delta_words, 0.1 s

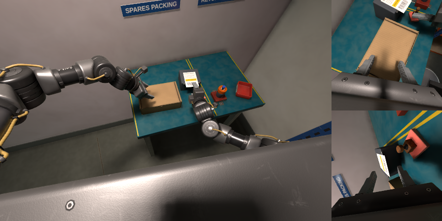R 158 650 501, -6 38 92, 4 92 -38, 59. L -90 615 462, 45 84 32, 44 10 -89, 66. Base. Camera 742, 0 87 49, 100 0 0

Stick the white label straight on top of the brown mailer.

R right 0 tipaway 0 L left 19 up 9 away 18 tipnear 4 ccw 4 tipright 4 B500500500
